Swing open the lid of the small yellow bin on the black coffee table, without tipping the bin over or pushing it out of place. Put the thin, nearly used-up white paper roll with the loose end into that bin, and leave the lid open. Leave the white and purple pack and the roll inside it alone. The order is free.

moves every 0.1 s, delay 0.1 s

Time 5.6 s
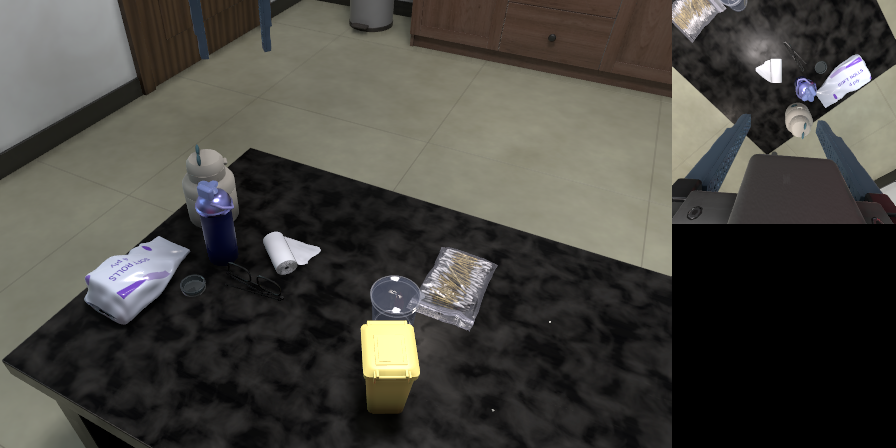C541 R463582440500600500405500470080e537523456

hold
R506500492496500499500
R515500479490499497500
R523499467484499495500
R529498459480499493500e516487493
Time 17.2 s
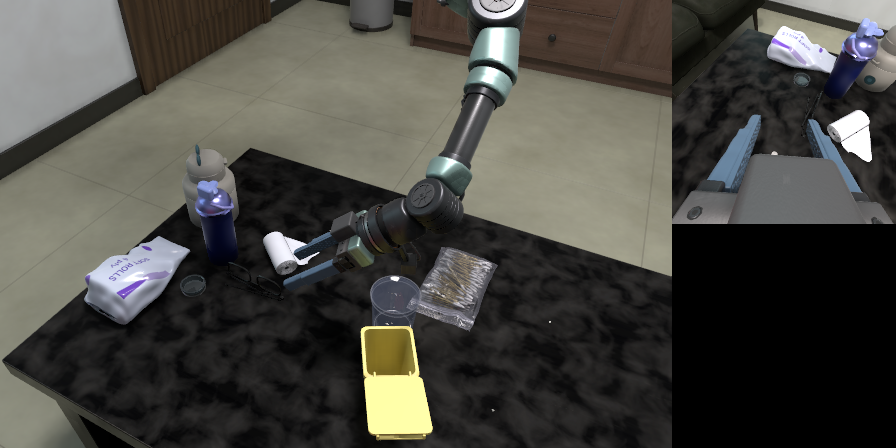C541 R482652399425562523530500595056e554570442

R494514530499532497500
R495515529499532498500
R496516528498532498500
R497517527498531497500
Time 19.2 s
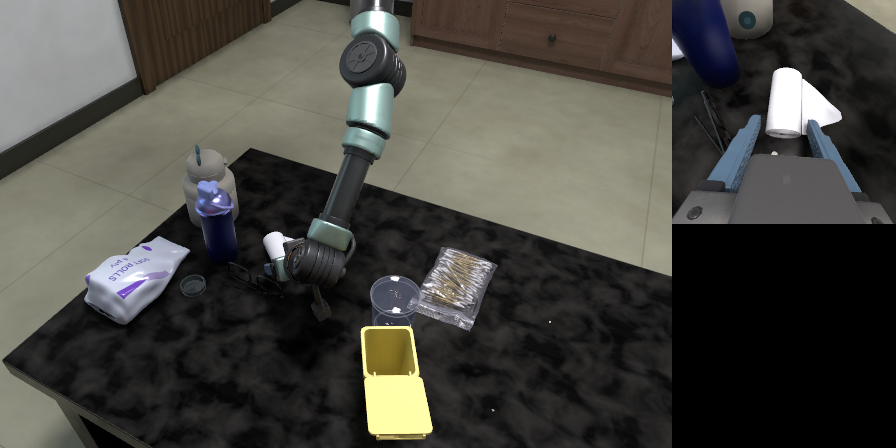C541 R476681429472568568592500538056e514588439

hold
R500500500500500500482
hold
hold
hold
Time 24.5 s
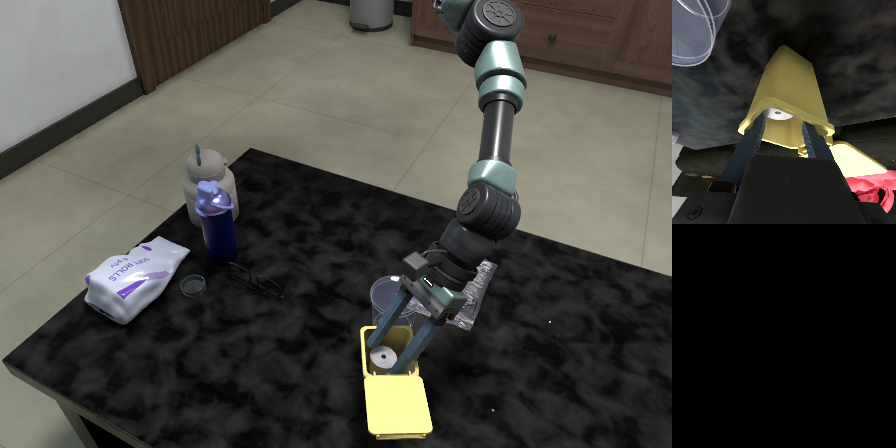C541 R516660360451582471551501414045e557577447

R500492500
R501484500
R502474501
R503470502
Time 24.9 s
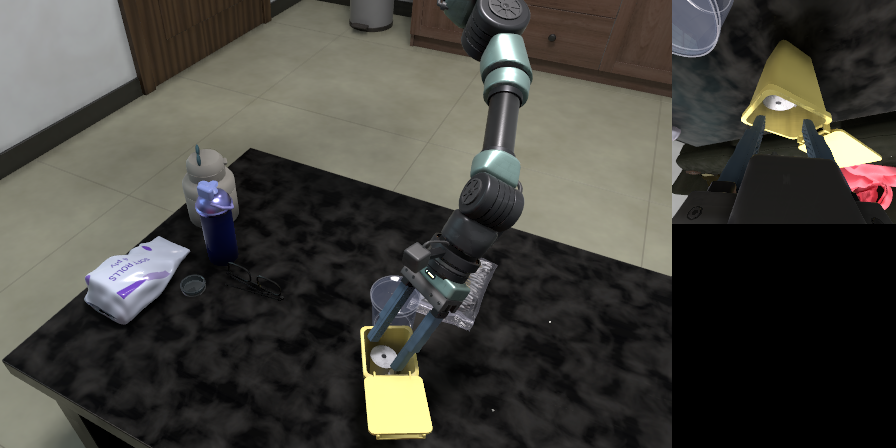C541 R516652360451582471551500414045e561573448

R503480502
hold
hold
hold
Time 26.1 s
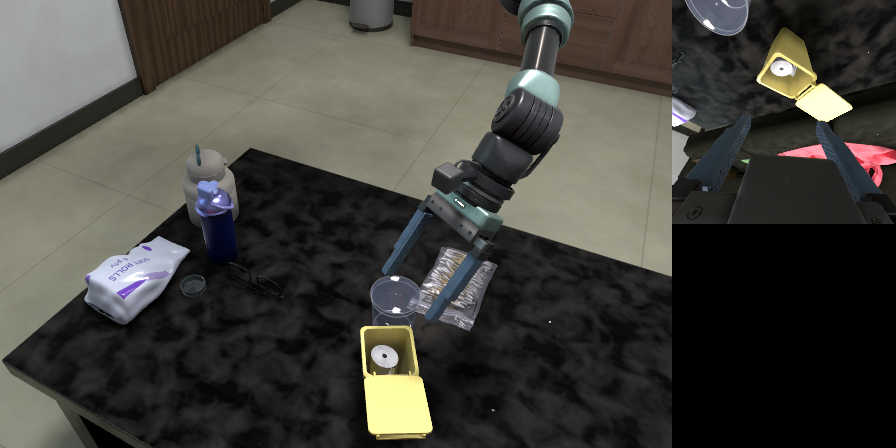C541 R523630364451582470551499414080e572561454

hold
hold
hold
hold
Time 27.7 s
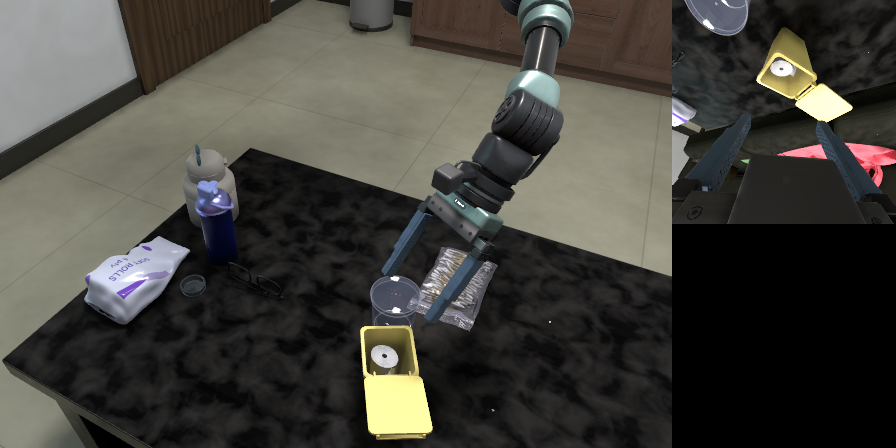C541 R523630364451582470551499414080e572561454

done
